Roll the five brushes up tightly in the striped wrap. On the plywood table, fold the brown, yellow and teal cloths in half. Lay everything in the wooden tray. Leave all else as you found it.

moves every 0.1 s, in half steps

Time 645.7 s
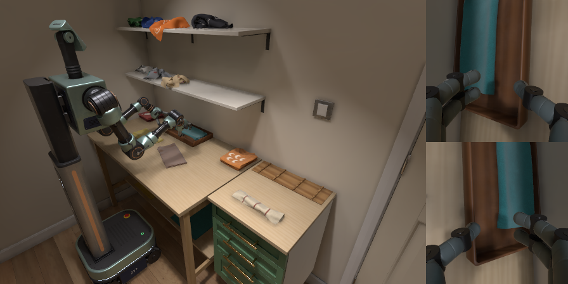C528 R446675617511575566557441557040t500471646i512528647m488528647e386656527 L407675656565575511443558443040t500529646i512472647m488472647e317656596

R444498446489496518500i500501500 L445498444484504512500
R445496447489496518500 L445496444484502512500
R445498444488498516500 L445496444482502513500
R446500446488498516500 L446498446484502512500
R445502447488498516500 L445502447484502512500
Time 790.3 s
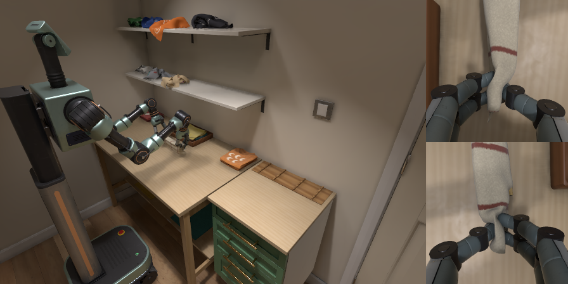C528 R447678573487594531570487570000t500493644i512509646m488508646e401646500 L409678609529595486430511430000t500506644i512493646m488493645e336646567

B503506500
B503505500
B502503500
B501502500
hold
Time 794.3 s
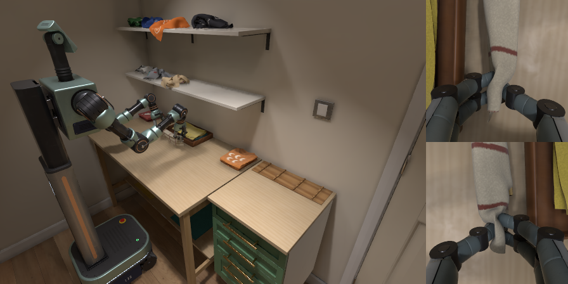C528 R439678601487594531570487570000t500493644i512509646m488508646e394646527 L402678637529595486430511430000t500506644i512493646m488493645e329646594

B504508500
B504507500
B503506500
B503505500
B502504500
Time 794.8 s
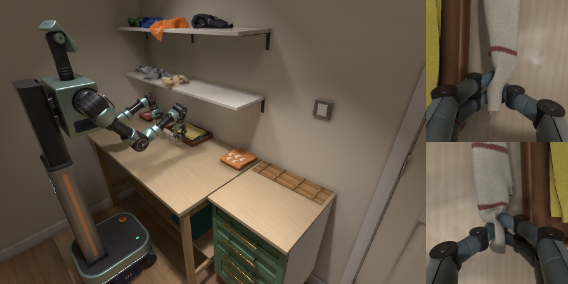C528 R438678604487594531570487570000t500493644i512509646m488508646e393646531 L401678641529595486430511430000t500506644i512493646m488493645e327646598

hold
B501501500
B502502500
B503507500
B504509500
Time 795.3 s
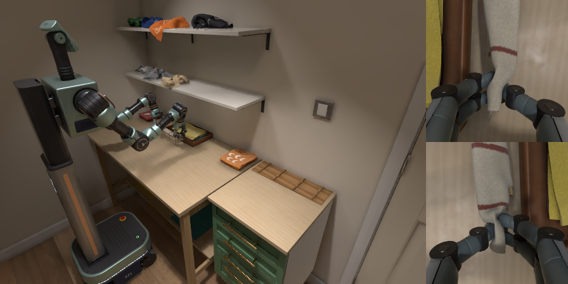C528 R438678606487594531570487570000t500493644i512509646m488508646e392646533 L400678642529595486430511430000t500506644i512493646m488493645e327646600

L497498503499500499500 B504507500
hold
hold
L500496492
hold
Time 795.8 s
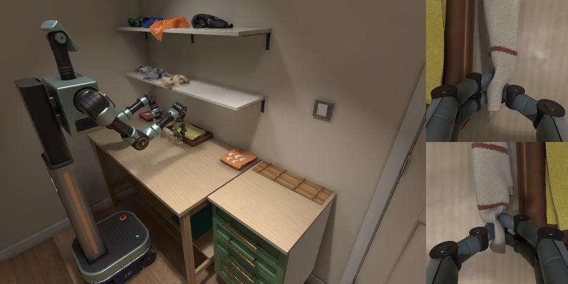C528 R437678608487594531570487570000t500493644i512509646m488508646e392646535 L400678644529595485430511430000t500506644i512493646m488493645e326647602

hold
hold
hold
hold
hold
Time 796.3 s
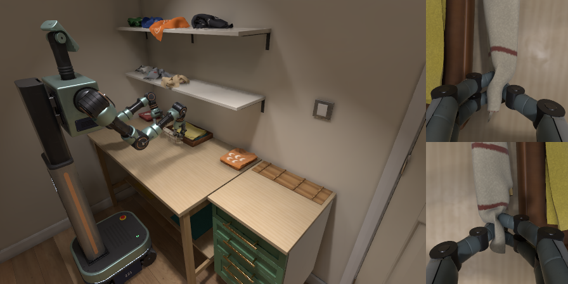C528 R437678608487594531570487570000t500493644i512509646m488508646e392646535 L400678644529595485430511430000t500506644i512493646m488493645e326646602

hold
hold
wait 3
R499498499501500499500 L499498499501500499500
R497498500503500497500 L497498500502500496500
R494500500506500498500 L496498501503500495500
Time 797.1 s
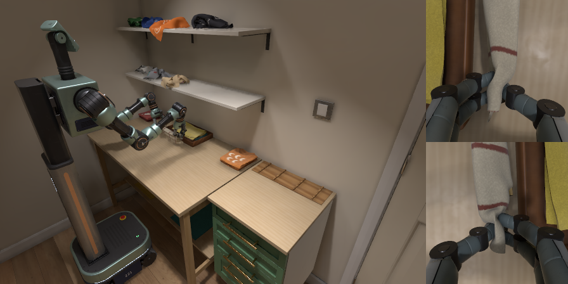C528 R437678608488594532570485570000t500493644i512509646m488508646e391647535 L400678644530594486430512430000t500506644i512493646m488493645e326647601

R494500500507500496500 L496500501505500490500
R496498501509500495500 L496500501505502490500
R496500501512498495500 L493500501505502490500
R494500500512498495500 L496500501505500490500
R494500500509500495500 L496500501505500490500
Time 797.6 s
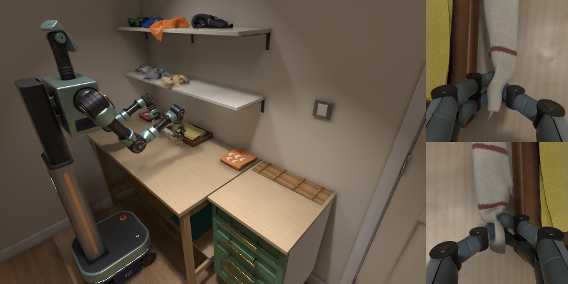C528 R436679609491591540569477569000t500493644i512509646m488508646e388650532 L399679645538592490431521431000t500506644i512493646m488493645e322650599

R496500501509500495500 L496498501506500489500
R496500501509500495500 L494500500505502490500
R494500500509500495500 L496502501505502490500
R496500501510498496500 L496500501506500492500
R496500501507498496500 L496500501505500493500
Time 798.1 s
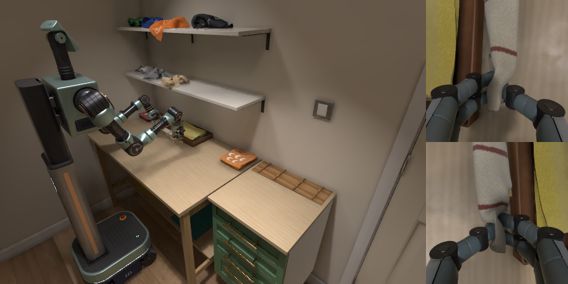C528 R435679610495588547567468567000t500493644i512509646m488508646e384652529 L398679646546589494433530433000t500506644i512493646m488493645e317653597

R497500500506500498500 L497500500503500495500
hold
hold
hold
B501500500
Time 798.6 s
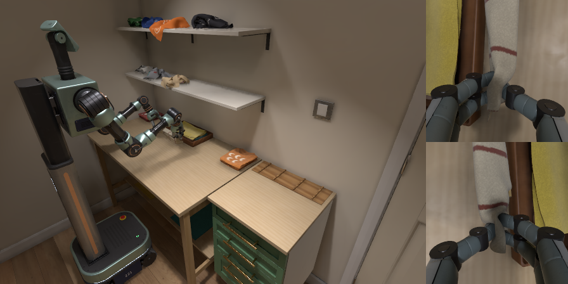C528 R435680610496587549567466566000t500493644i512509646m488508646e383653528 L398680646548588495433533433000t500506644i512493646m488493645e316653596

B509500500
B523500500
B536500500
B543501501
B542501501
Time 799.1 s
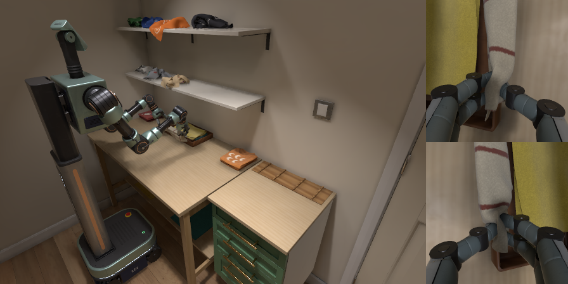C528 R445680620496587549567466566000t500493644i512509646m488508646e393653538 L408680656548588495433533433000t500506644i512493646m488493645e326653606

B534500500
B519500500
hold
hold
hold
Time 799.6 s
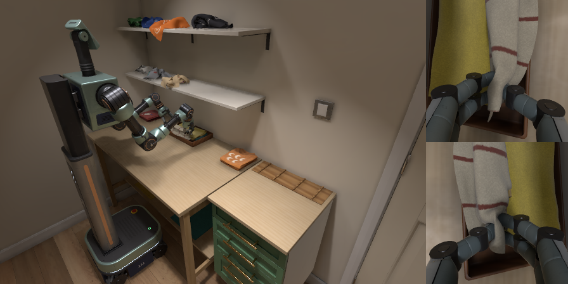C528 R451679626496587549567466566000t500493644i512509646m488508646e399653544 L414679662548588495433533433000t500506644i512493646m488493645e332654612

hold
hold
hold
L499496499
hold
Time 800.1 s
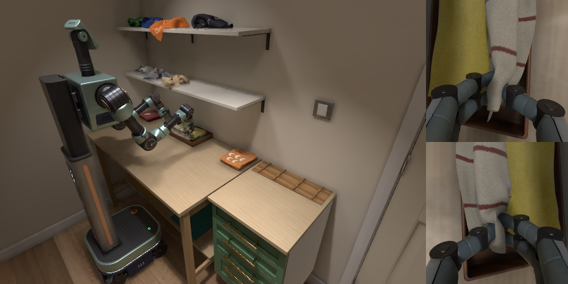C528 R452680627496587549567466566000t500493644i512509646m488508646e400653544 L415680663548588495433533433000t500506644i512493646m488493645e332653613

hold
R499498499
hold
hold
hold
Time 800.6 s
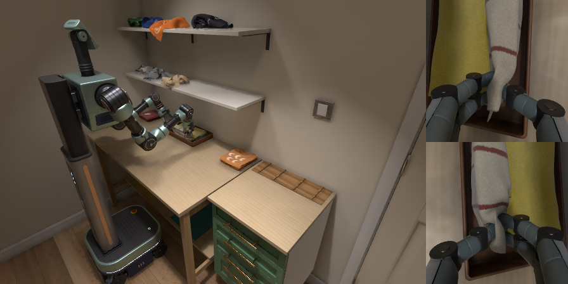C528 R451680627496587549567466566000t500493644i512509646m488508646e400653544 L415680663548588495433533433000t500506644i512493646m488493645e332653613

hold
hold
hold
hold
hold
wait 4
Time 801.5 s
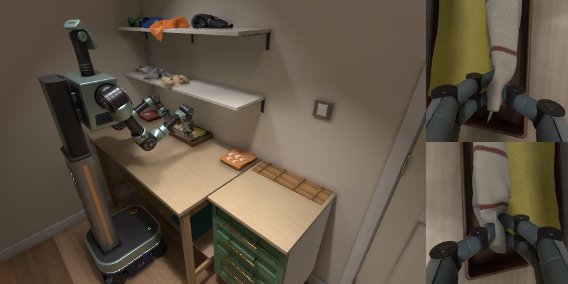C528 R451680626496587549567466566000t500493644i512509646m488508646e400653544 L415680663548588495433533433000t500506644i512493646m488493645e332653613

R500498500 L500498500
R503498503 L503496503
R507496505 L508496506
R509496508 L509498508
R512496511 L511498509
